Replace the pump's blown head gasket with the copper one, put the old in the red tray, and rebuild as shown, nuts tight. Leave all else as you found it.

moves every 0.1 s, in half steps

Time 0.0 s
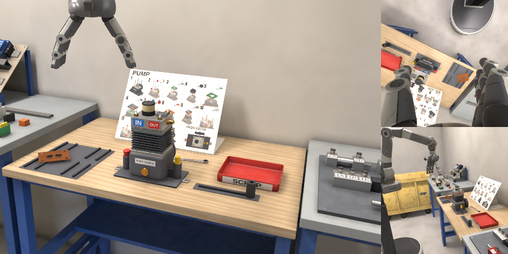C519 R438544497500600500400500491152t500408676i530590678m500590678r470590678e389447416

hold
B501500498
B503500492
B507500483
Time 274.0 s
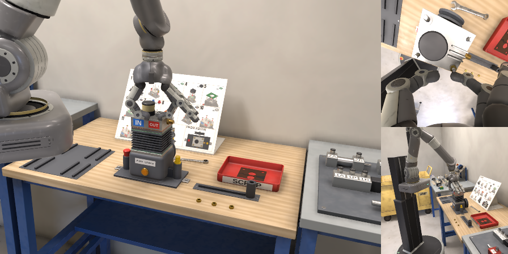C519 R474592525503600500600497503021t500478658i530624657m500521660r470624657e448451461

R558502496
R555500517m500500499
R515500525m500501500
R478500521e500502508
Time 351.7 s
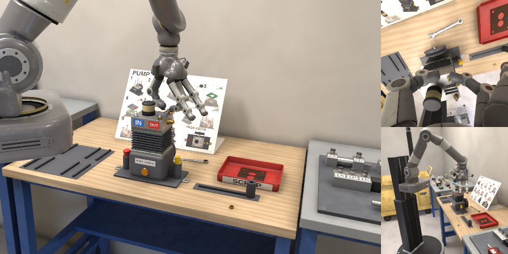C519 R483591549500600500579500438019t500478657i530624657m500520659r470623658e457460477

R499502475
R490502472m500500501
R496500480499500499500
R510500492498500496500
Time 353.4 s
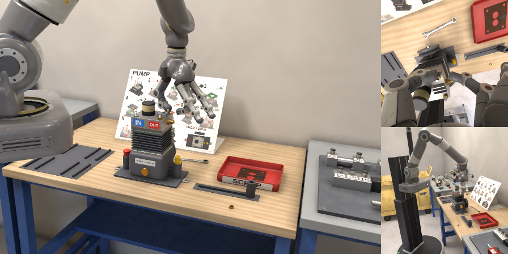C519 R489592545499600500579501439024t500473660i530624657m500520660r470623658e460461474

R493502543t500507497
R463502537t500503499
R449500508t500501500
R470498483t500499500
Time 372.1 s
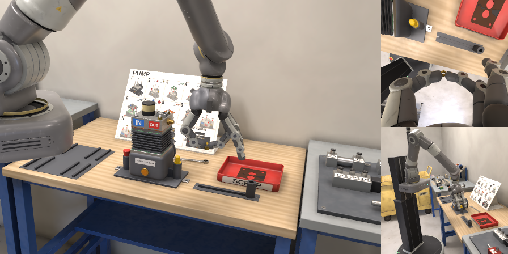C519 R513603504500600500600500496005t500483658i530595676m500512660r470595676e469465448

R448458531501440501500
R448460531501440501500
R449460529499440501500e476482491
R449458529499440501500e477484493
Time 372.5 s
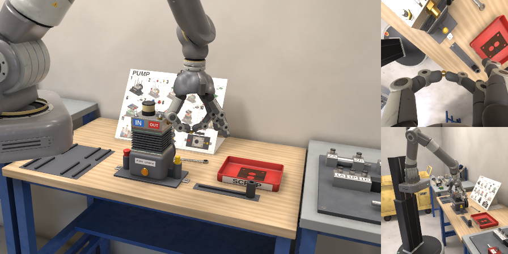C519 R501593511500600500591500542005t500483658i530595676m500512660r470595676e462459447

R448458531501440501500e477484493
R448458531501440501500e477486493
R448460531499440501500
R448460531499440501500
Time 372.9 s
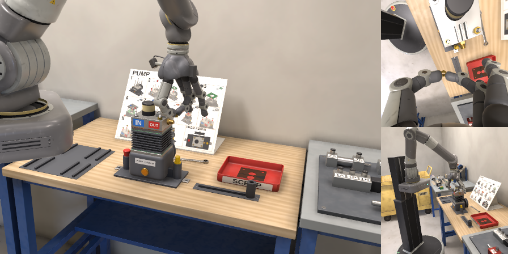C519 R489584518500600500561500579006t500483658i530595676m500512660r470595676e456456446

R449458532501440501500
R449458529501440501500
R449458529499440501500e493496493
R448460531499440501500
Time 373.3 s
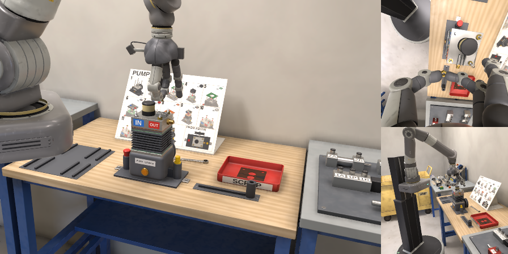C519 R478574525500600500518500598005t500483658i530595676m500512660r470595676e452453445

R450464531500440503500
R449468529501440501500
R448484531500440500500
R448506531500440500500
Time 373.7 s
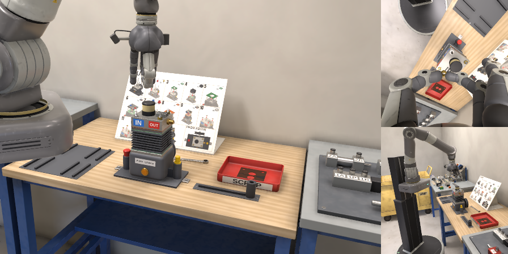C519 R466568532500600500471500596005t500483658i530595676m500512660r470595676e452453445

R457536526499450501500
R472566515500470503500e548528533
R486572509501486501500e545528531
R496560502
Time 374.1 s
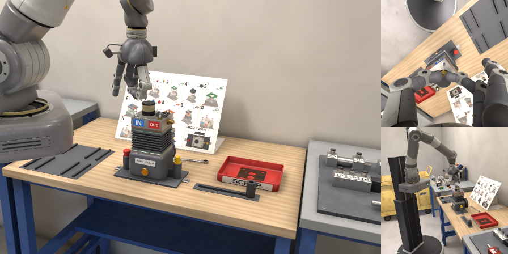C519 R459580536499600499447500585005t500483658i530595676m500512660r470595676e462459452

R499540499
R499524499
R500512500
R500506500
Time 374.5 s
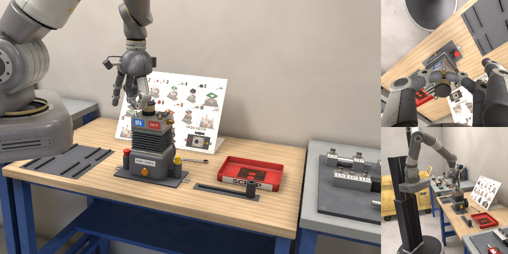C519 R459586536499600500447500585005t500483658i530595676m500512660r470595676e464461455

R500502500500498500500
hold
hold
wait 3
R500500500501500499500
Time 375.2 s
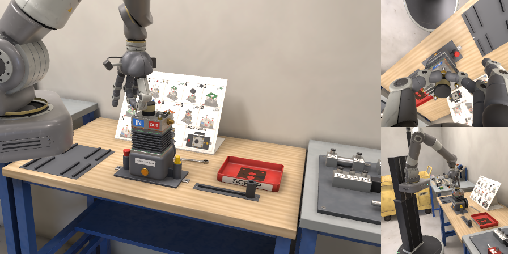C519 R459586536499600500446500584005t500483658i530595676m500512660r470595676e465461455

R500502500
R499504499
R500506500
R500508500
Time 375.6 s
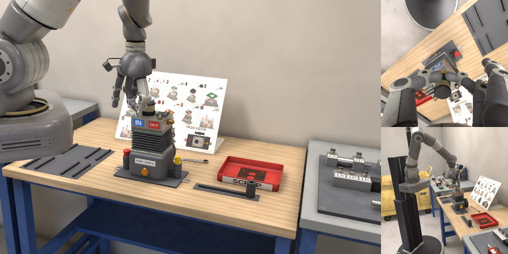C519 R459587536500600500446500584005t500483658i530595676m500512660r470595676e464461456

R500508500
R500508500
R500508500
hold
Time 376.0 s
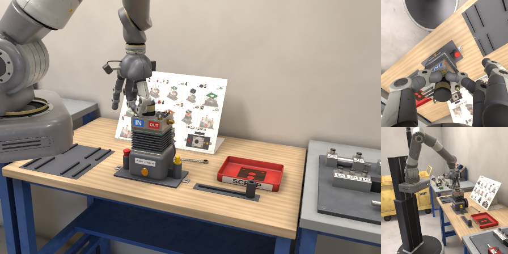C519 R459589536500600500446500584006t500483658i530595676m500512660r470595676e465462456

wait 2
Rt500503499m500496498
Rt500501500m500499500
Rt500498500m500502500
Rt500497500m500503500
Rt500495500m500505500
Ri500515492m500507500r500514492
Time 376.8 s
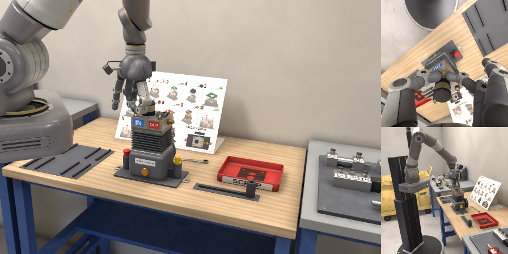C519 R459589536500600500446500584011t500480659i530595676m500514661r470595676e465462457

Ri500520489r500522487
Ri500519488r500522486
Ri500515489r500515489
Ri500511491r500509493
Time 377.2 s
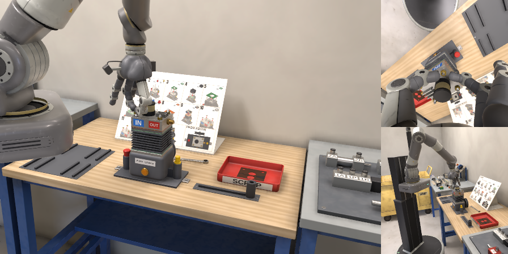C519 R459589536500600500446500584018t500478658i530617663m500520661r470619662e465462457

R501502499501500501500r500505495
R503508497503500503500i500504497r500503497
R503510503503500503500
R505510518t500500499
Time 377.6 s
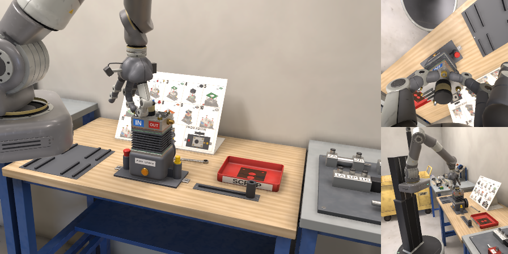C519 R459591536499600502446498584019t500477658i530625657m500520661r470624657e467463456

R496506516
R480504495
R466500493
R462500509t500503499
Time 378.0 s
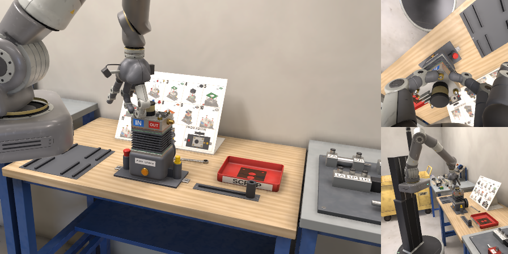C519 R456592537498600502446497584022t500474659i530625657m500520661r470624657e466462458

R472500504t500505499
R493500472e490492472
R519500450t500505499e494492451
R542498454t500501500e499498453
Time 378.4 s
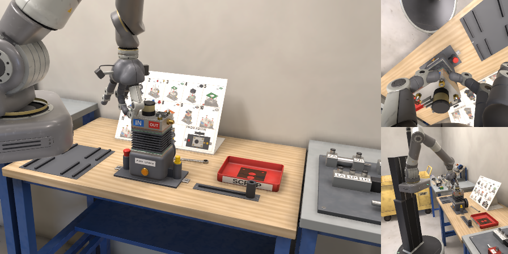C519 R455592532499600502446497584018t500479658i530625657m500520661r470624657e464461453

R539500484t500499500e507504477
R513502515e512506508
R508500529
R523500529
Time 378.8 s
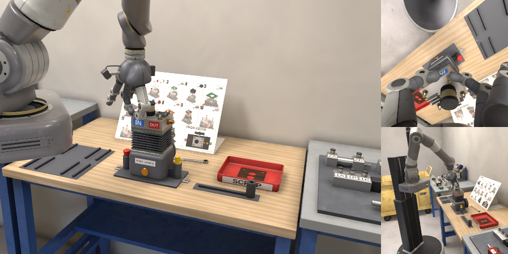C519 R459592532498600502445497584020t500478658i530625657m500521661r470624657e466462453

R523500529m500499499
R500500533m500496498
R478500524
R467500500m500499500
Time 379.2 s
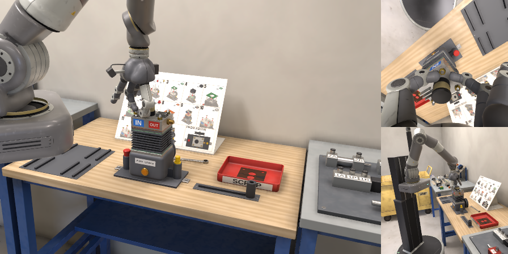C519 R460592538498600502446498584020t500477658i530625657m500520660r470624657e468464458

R464500492
R461500507t500503499
R472500504
R492500473t500505498
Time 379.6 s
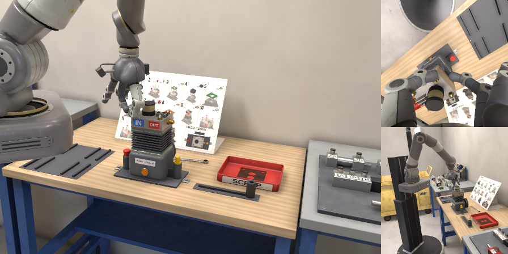C519 R453592537499600502446498584021t500475659i530625657m500520660r470624657e465462459

R518500451e494492454
R542500454t500501500e504500452
R540500483e507506474
R516500515e510506507
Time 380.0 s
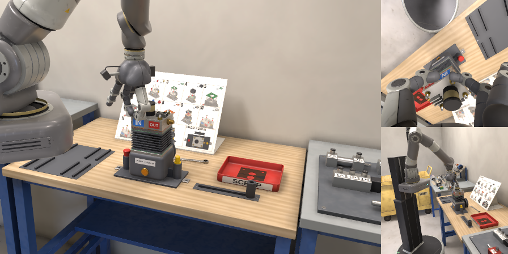C519 R459592529498600502446497584019t500478658i530625657m500520660r470624657e465461450

R507500531e512508522
R523500532m500501500
R523502529
R501500531500502500500
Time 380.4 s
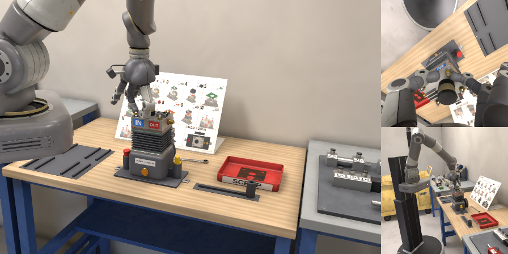C519 R462592535498600502446498584020t500478658i530625657m500522660r470624657e468464455

R478500524
R467500500
R464500492
R461500507
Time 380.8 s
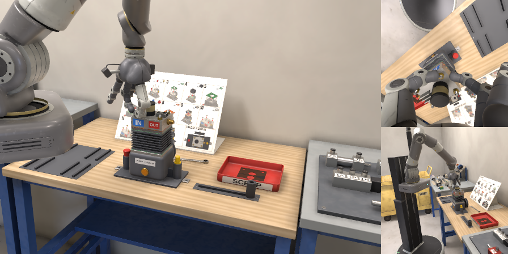C519 R457592537498600502446497584022t500475659i530625657m500520660r470624657e466463457

R472500504
R492500473t500504498
R518500451t500504498
R542500454t500501499e505500453
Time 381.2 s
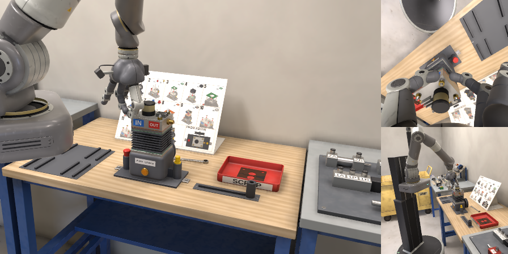C519 R454592532499600502446497584019t500478657i530625657m500520660r470624657e464460454

R539500484
R515500516t500499501
R508500529
R524500530
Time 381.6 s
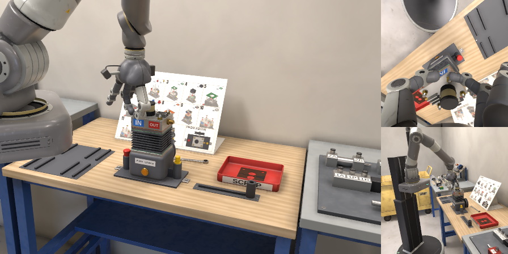C519 R459591532498600502446497584019t500478658i530624657m500521660r470624657e466462452

R521502522
R498502511m500497500
R482500505
R486500503
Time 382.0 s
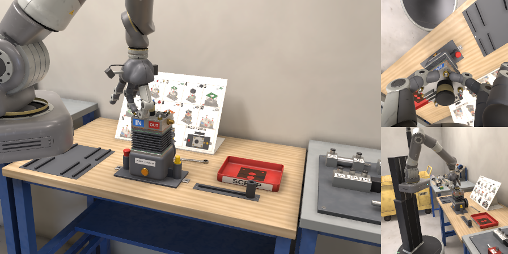C519 R460592535499600502446497584019t500478658i530625657m500520660r470624657e467463455

hold
hold
hold
hold
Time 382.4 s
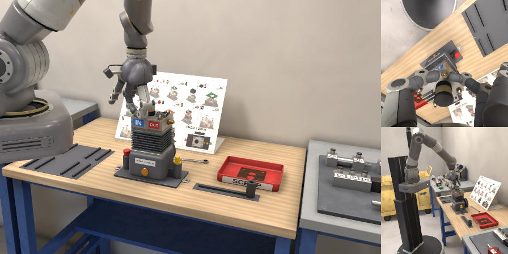C519 R459592536499600502446497584019t500478658i530625657m500520660r470624657e467463455

R503500514
R502500524
R488500508
R471500490
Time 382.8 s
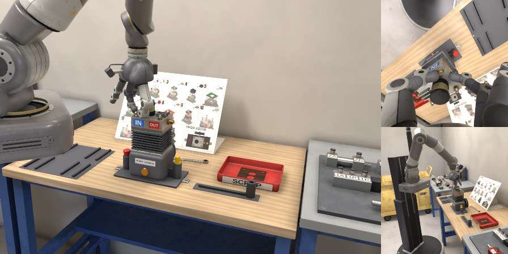C519 R459592538499600502446498584021t500475659i530625657m500520660r470624657e467463457

R462500497t500503499
R465500511
R483500492t500505498m500501500e495496490
R505500459t500505497
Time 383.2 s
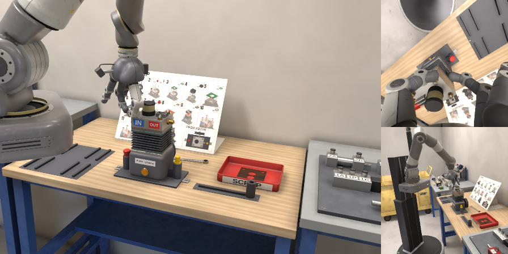C519 R453592537499600502446498584020t500477658i530625657m500520660r470624657e465462458

R530498449t500502499
R544498467
R528502502t500499501
R505502524
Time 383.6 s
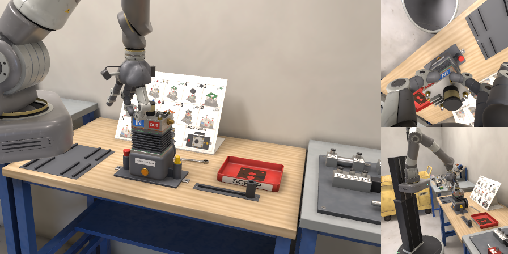C519 R459592530498600502446497584018t500478658i530624657m500520659r470624657e465461451

R514500532
R527500530
R516502530
R489502530m500498500
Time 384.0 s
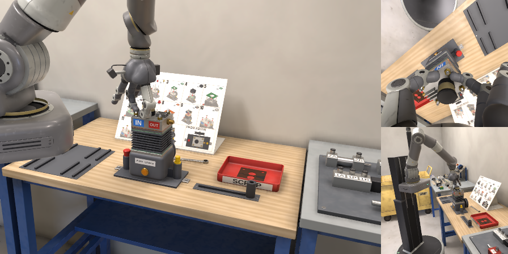C519 R462592536498600502446497584020t500478658i530624657m500521660r470624657e468464455

R471500514
R466498493
R462500497t500502499e493494505
R464500510e501500514
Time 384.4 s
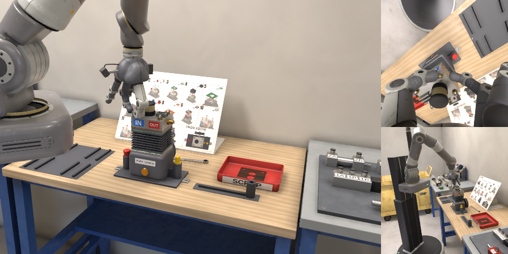C519 R455592537499600502446497584022t500475659i530624657m500520660r470624657e466463458

R483500489t500504499
R504502457t500504499
R530500449
R547498467t500500499
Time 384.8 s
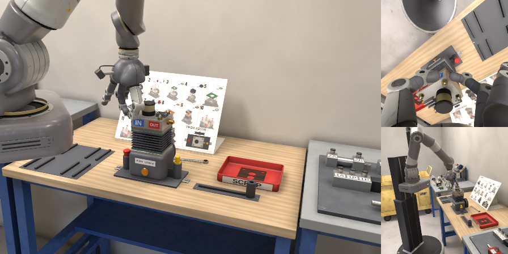C519 R456592531499600503446497584019t500478658i530624657m500520660r470624657e464461452

R530500500t500499500
R505502524t500499500
R514502532
R527502533
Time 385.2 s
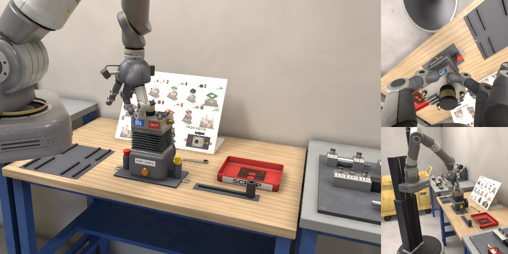C519 R458592532498600502446497584016t500478658i530624657m500517658r470624657e466462453

R525500541m500504503
R514500553m500506504
R503500541m500509505
R473504500m500503501e497500503
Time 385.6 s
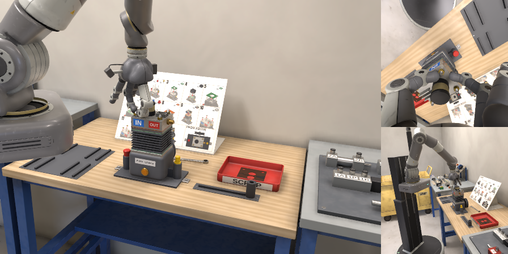C519 R459592538499600502446498584021t500476658i530624657m500521661r470624657e467463457

R459498498m500499499e496498507
R461500510t500503500
R481502491
R502502459t500504500
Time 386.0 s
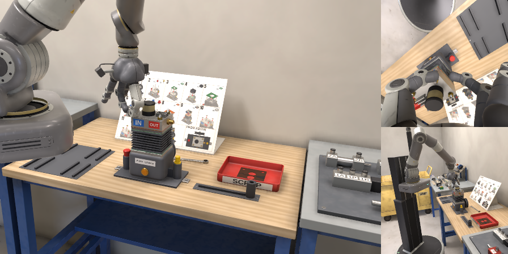C519 R453592537499600502446498584021t500477658i530624657m500520660r470624657e465462457

R529500448t500502500
R544498467
R528500502t500499500
R507502525
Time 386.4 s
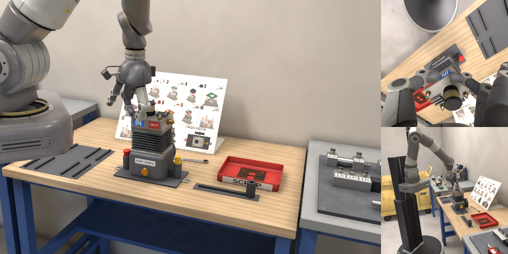C519 R459591529498600502446497584017t500478658i530624657m500519659r470624657e465461450

R514500532
R525502531m500504503
R522500541500500497500
R512500555498500496500m500508505
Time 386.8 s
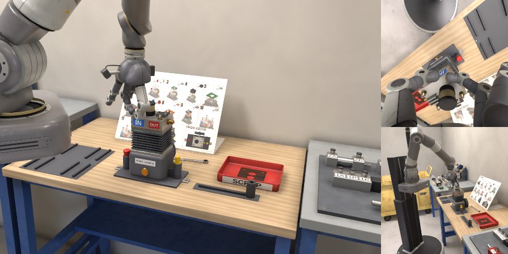C519 R458592532498600501446498584012t500478658i530624657m500512656r470624657e466463455

R501500544498502496500m500512506e503504532
R491498519e496498513
R465500503m500501500e495498512
R461502510t500503499m500498498
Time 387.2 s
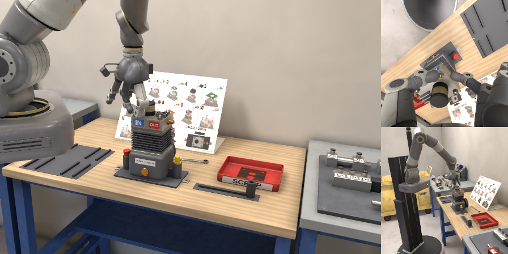C519 R456591537500600500447500585025t500475659i530624657m500523662r470624657e466463459

R477502490t500504499m500497498
R499502456t500504499
R525500452
R541498475t500500501
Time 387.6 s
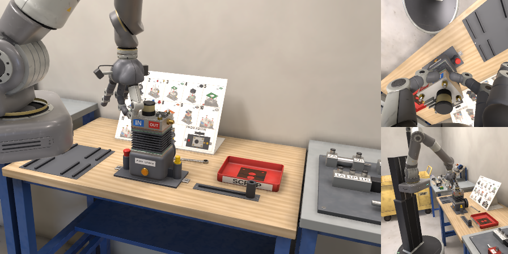C519 R455592530500600500446500584019t500478658i530624657m500520660r470624657e464460454

R532500510t500499500
R512502525
R518500525
R528502520
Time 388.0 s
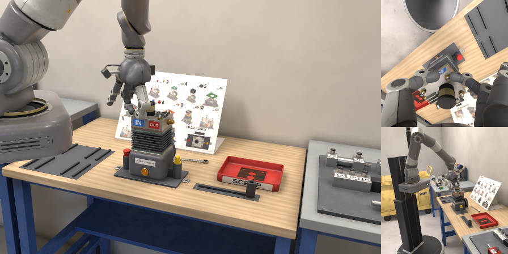C519 R459591533500600500446500584021t500478658i530624657m500522660r470624657e466462455

R511502515503500500500m500498500
R485500508504500501500
R482498502
R494500500501500501500
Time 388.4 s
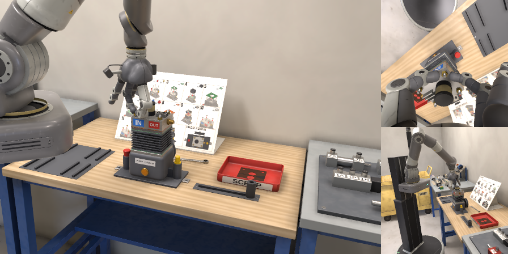C519 R459592535499600502446498584019t500477658i530624657m500520660r470624657e466463456

hold
R500500500
hold
hold
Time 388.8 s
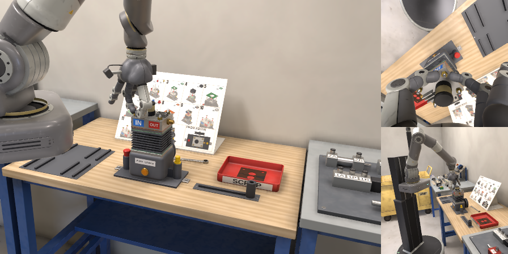C519 R459592536499600502446497584019t500478658i530624657m500520660r470624657e467463455

R503500514499500499500
R504500522496500496500e510508528
R489500509e502502518
R473500491t500501500
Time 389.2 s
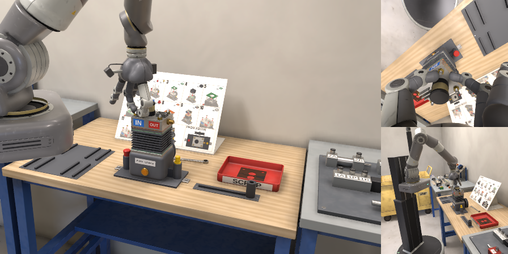C519 R459592538500600500446500584021t500476658i530624657m500520660r470624657e467463459

R462500497
R464502510t500503500
R478502488t500505499
R498502455t500505499
